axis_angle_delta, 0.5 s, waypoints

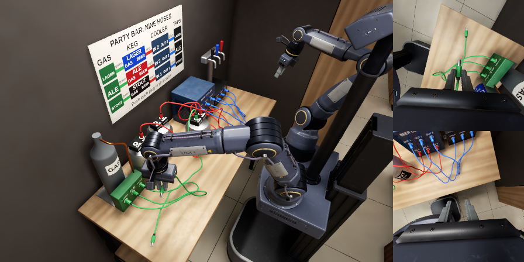R 276 -332 1163, 25 -5 -97, -21 -98 0, 31. L 453 456 1029, 1 -3 -100, 95 31 0, 14. Base. Camera 106 814 1759, 36 -64 -68, -86 -50 1

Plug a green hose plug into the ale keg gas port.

right position: 0.0 0.0 0.0
left position: 3.5 -9.8 7.7; rotation: -0.82 -0.34 0.45 21.2; gripper: 0.0
base: 0.0 0.0 0.0
